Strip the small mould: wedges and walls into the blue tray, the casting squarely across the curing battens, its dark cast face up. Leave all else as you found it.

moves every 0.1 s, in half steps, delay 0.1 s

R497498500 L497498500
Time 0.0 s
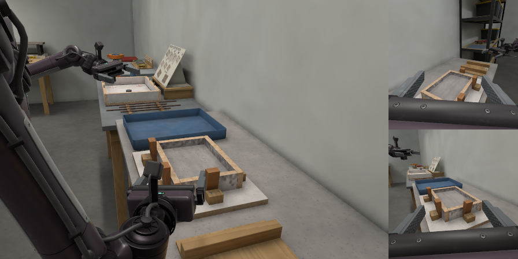C522 R491578379514507599599489487110e450502303 L439551505578507438438513423110e317563513

B501499495
B505498481
L500500497 B509497464
B513495449
B515493440
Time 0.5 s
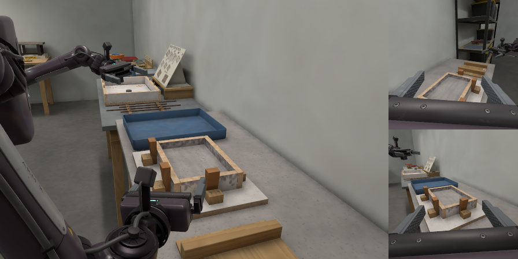C522 R491577371521507597597489480110e446502299 L449551500573507433432513428110e326563516

B516493437
B515493441
B512494450
B509496464
B504498481
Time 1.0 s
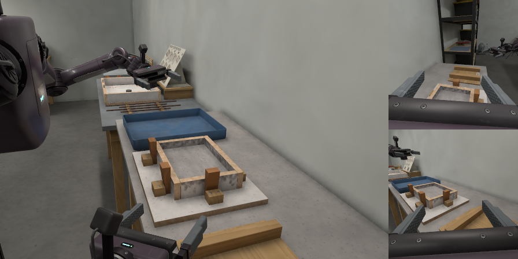C522 R491578345542507591591489459110e431502286 L478551481557507418418513444110e360563523

hold
hold
R497498500
hold
L500500500
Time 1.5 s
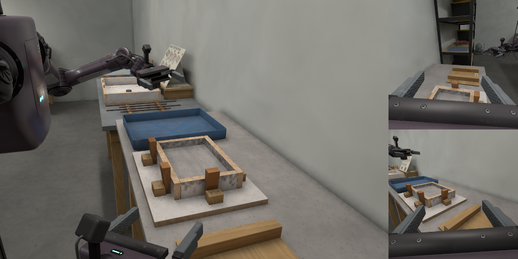C522 R490577343543507590590489458110e428502284 L479550479556507417417513445110e365563524

hold
hold
hold
L496506499501494506460
L494512498502488511460
L492520497504482518460
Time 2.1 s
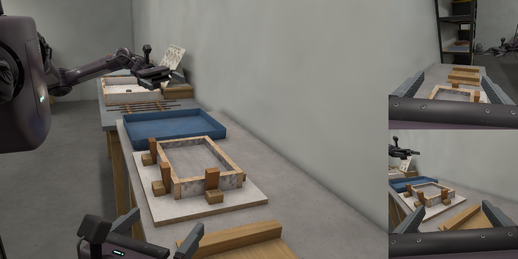C522 R490577343543507590590489458110e428502284 L479551479557508418418512444110e365563524

L491526496505478523500
L491528496505476523500
L491528496507476525500
L490530497506476526500
L490530497506476526467
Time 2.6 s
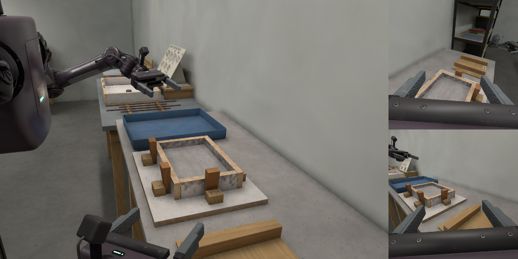C522 R490577343543507590590489458110e428502284 L478558478569525432430499429099e358564521

L490530497506474526500
L488530496506474526500
L486530495504476525500
L488528496504476525500
L487528498506476526500
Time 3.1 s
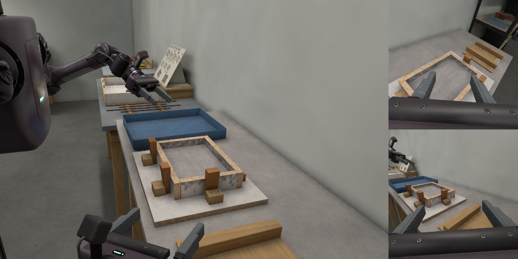C522 R490578343543507590590489458110e428502284 L475567477574546451451488414066e355562522

L485530497507476525500
L485530497507476525500
L484528498506476526500
L484528498506476526500
L484530498504476525500
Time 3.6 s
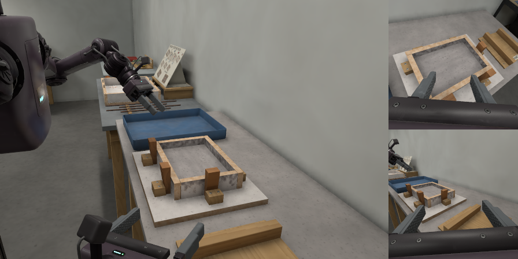C522 R490578343543507590590489458110e428502284 L472575476569566471475485404066e362553528

L482530497504474525500e576502507
L482526497506476526500e586496507
L483522496505480523500e575470512
L486518495503482520500e559444517
L487518498503482517500e550430516
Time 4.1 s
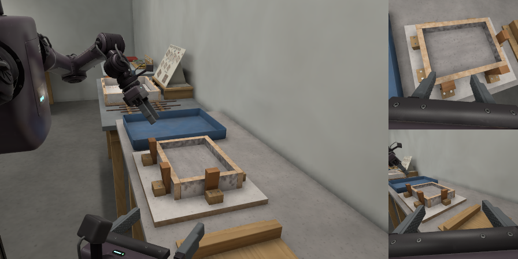C522 R491578343543507590590489458110e428502284 L468583475556582489500487401066e381549531

L487518498504484518500e552426513
L487518498504484518500e555426505
L487518498504484518500e556428498
L482522497504480522500e559426490
Re500498500 L481522499504478522500e562428483
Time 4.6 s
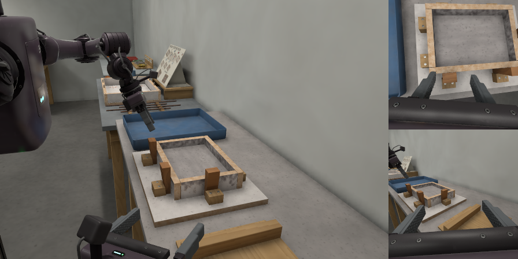C522 R491578343543507590590489458110e428502284 L465588474543590501518493402066e395530533

L484520498504482518500e553444481
L486514500504486515500e543466481
L490504500e524480487
L493502503500498503500
L496500502
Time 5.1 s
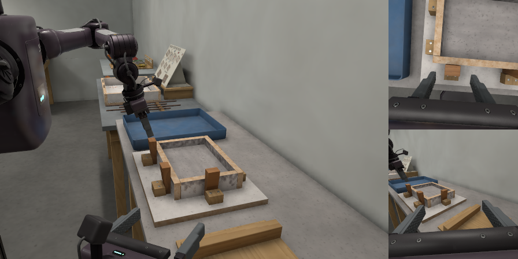C522 R491578343543507590590489458110e428502284 L462593474528595510533500406066e407517529

hold
hold
hold
hold
L494498501
hold
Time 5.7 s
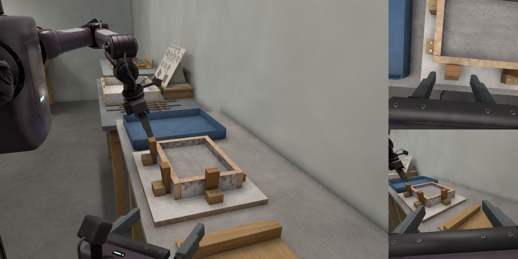C522 R491578343543507590590489458110e428502284 L462593474528596510533500406066e407517529

hold
hold
L505516503e503498500
L513534507e507496497
L514544508e512494494
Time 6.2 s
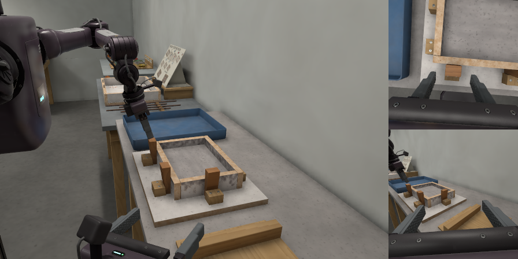C522 R490578343543507590590489458110e428502284 L463595474528596510533500406066e407517529

L513546507e511496495
L507542505e510508497
L500534503e510514497
L497518500
L497504500
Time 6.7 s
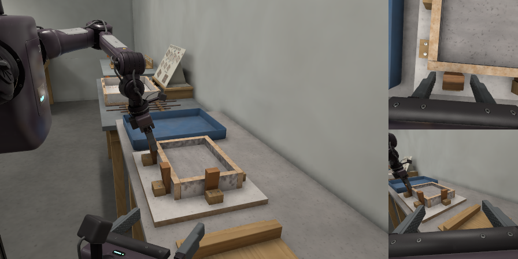C522 R491578343543507590590489458110e428502284 L466606475527596510533500406066e409517528

hold
L497500500500500500460
L497500500500500500460
L497500500500500500460
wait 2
L497498500500500500460
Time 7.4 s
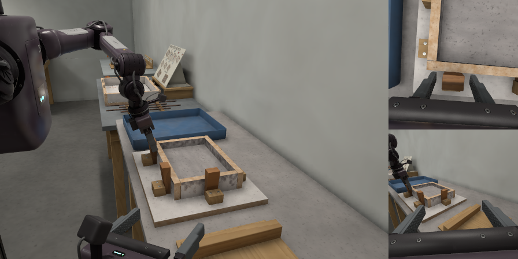C522 R491578343543507590590489458110e428502284 L466606475528596510533500406056e410518528

L499498502500500500460
L497498500500500500490
L497496500500500500490
L497488500500500500490
L497476500
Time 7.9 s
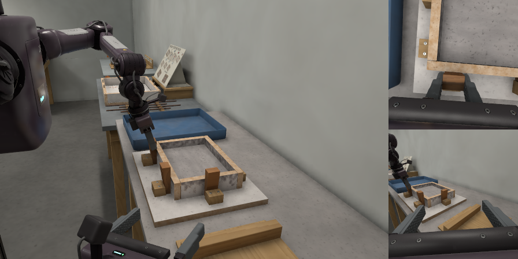C522 R491578343543507590590489458110e428502284 L466606475527596510533500406035e410518528

L497452500e493458500
L498438503e492436494
L497422515e473436500
L492416531501500498500e453464511
L490444566502500494500
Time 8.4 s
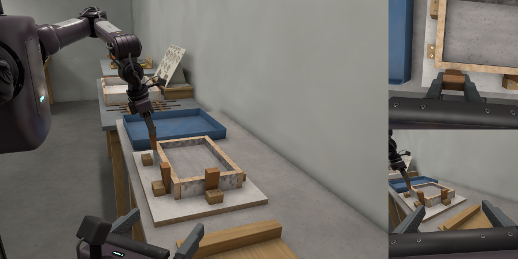C522 R491578343543507590590489458110e428502284 L465591477528596510533500406035e406506527

L485482597502500494500
L481502612502498494500
L480506614503498492500
L481508609504500491500
L482508608503500492500
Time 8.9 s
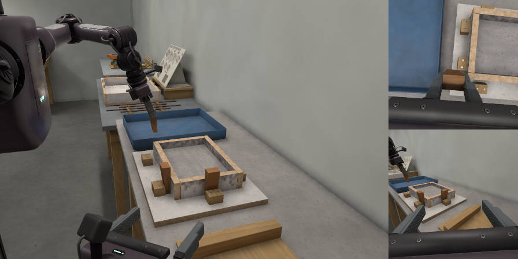C522 R490577344543507590590489458110e428502284 L462587504534593512534500406035e380513535

L481510609503498492500
L481512609503498492500
L481512609505500493500
L484510609505500493500
L484510609504498491500
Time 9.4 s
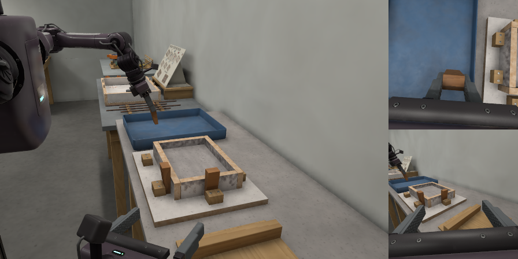C522 R490577343543507590590489458110e428502284 L458590534539591514534500406035e359523533

L482512608504498491500
L482512608503500492500
L482510608503500492500
L482510608503500492500e500506497
L483510603503498492500e507504500
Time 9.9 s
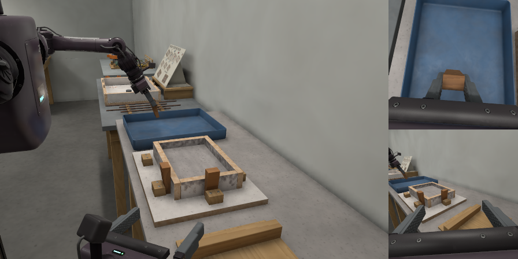C522 R490577343543507590590489458110e428502284 L454594564546587517535499406035e352526531

L485506583505498493500
L491504557503500495500
L495502528
hold
hold
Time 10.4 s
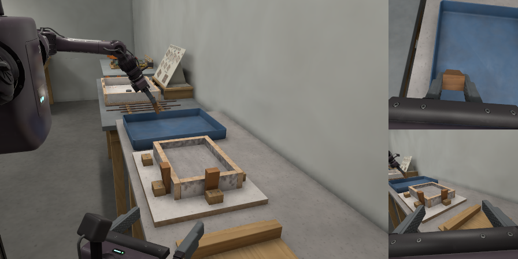C522 R490577344543507590590489458110e428502284 L452596581550585518535500406035e353526532

hold
hold
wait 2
L498498496
hold
hold
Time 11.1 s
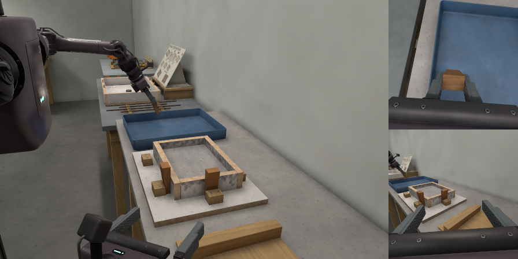C522 R490577344543507590590489458110e428502284 L452596581549585518535500406035e353526532

hold
L497518498500500500508
L495542497
L491558496
L486562492
L472550487501498498500
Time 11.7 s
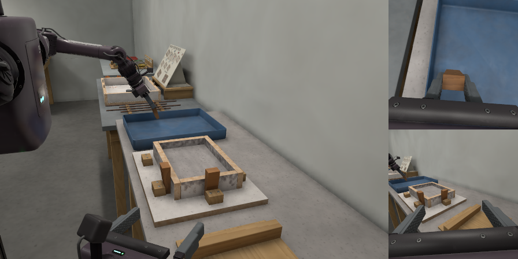C522 R490577344543507590590489458110e428502284 L451604580549585518535500406036e354526532

L458536483
Re498500499 L451526480e458516483
L446530479
L458534483
L463542486
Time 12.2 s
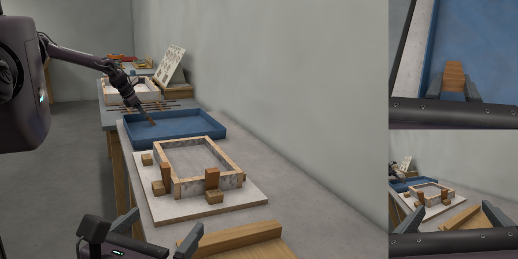C522 R490577343543507590590489458110e428502284 L441614576551584520536500407036e345529528

L475542490
L485536494499500502512e510488507
L492522497
hold
hold
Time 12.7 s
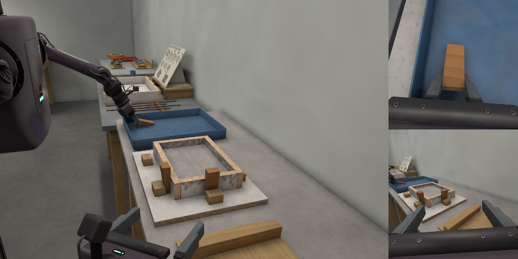C522 R490577344543507590590489458110e428502284 L436624574550585519536500407036e344528528

hold
hold
hold
hold
L498474499
L498444499
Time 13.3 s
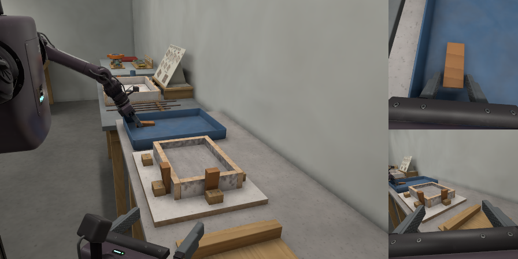C522 R490577344543507590590489458110e428502284 L436624574549585519536500407048e344528528

L499416494
L503402485500502500518
L513414458499502502500e479506488
L522436427499500504500e490508493
L529462405499500504500e497502498
